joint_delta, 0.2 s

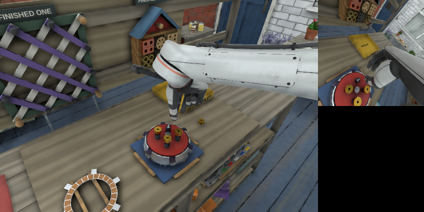R joints -13 3 101 -63 85 66, 596 -4 166, 2 0 -100, 42 -91 1, 30, tips 21 41 176, 34 92 178, 9 92 178, -14 57 94, -30 55 84. Torso joints 403. Base. Camera 238 390 614, 59 -51 -63, -63 -77 3

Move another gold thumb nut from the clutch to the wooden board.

R452572418457654559501t500500500i500500500r500500500l500500499 B500500500
